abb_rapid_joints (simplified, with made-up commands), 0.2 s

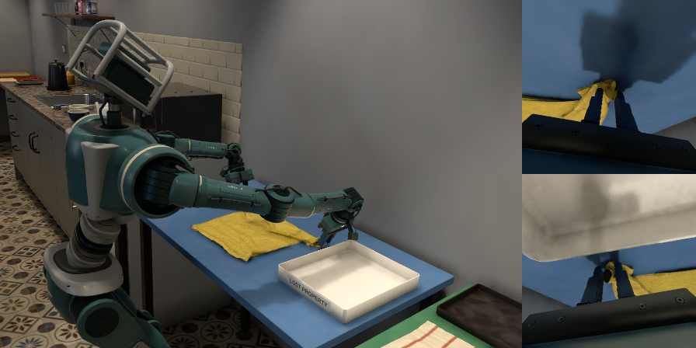R joints 74 22 -70 25 100 -80 -94, 642 -241 828, 5 47 -88, -100 0 -6, 20. L joints 76 24 -82 34 -72 75 93, 637 210 823, 5 -46 -89, 100 0 5, 20. Torso joints 355. Base. Camera -413 -1198 1507, 59 74 -31, 79 -61 5
T_ROB_R: MoveAbsJ [74.0,22.3,-69.5,25.5,99.5,-79.9,-93.8], v10, fine, tool0;
T_ROB_R: g_MoveTo 19.8;
T_ROB_L: MoveAbsJ [75.8,23.7,-81.9,33.5,-71.8,74.5,93.1], v10, fine, tool0;
T_ROB_L: g_MoveTo 20.4;
Set_torso [354.7];
Set_base [0.0,0.0,0.0];

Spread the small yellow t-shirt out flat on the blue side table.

T_ROB_R: MoveAbsJ [74.5,21.7,-69.8,24.5,99.2,-80.5,-93.8], v20, fine, tool0;
T_ROB_R: g_MoveTo 29.8;
T_ROB_L: MoveAbsJ [75.9,23.8,-81.8,33.8,-71.8,74.6,93.2], v10, fine, tool0;
T_ROB_L: g_MoveTo 30.4;
